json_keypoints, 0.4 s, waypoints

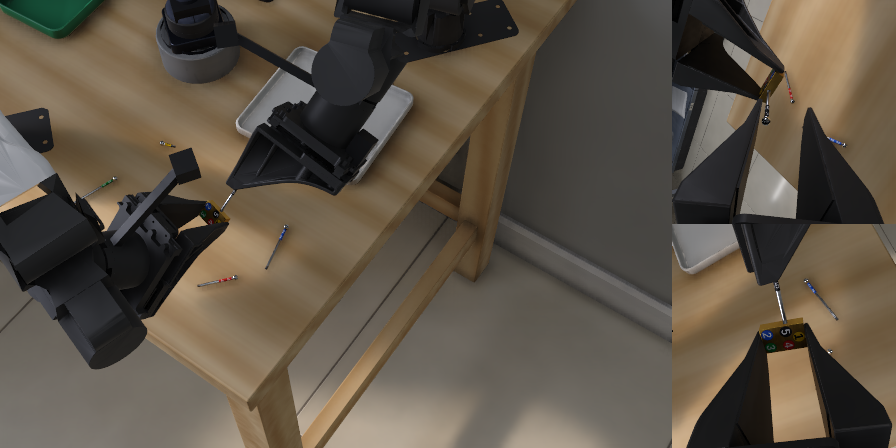R 303 -42 886, -35 62 -70, 90 43 -7, 30. L 278 2 910, 27 -67 -69, -62 43 -66, 32. Camera 826 -34 1676, -51 12 -85, 28 96 -3
{"right": {"points": [344.7, -116.6, 970.5, 280.4, -52.6, 888.1, 325.2, -31.3, 884.7]}, "left": {"points": [245.7, 82.8, 993.2, 261.5, 13.4, 893.2, 293.6, -9.0, 927.3]}}

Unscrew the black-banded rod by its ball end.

{"right": {"points": [344.7, -116.6, 970.4, 285.0, -50.6, 887.5, 320.7, -33.6, 884.8]}, "left": {"points": [251.5, 86.7, 995.9, 287.3, 25.1, 895.9, 281.1, -12.7, 930.2]}}
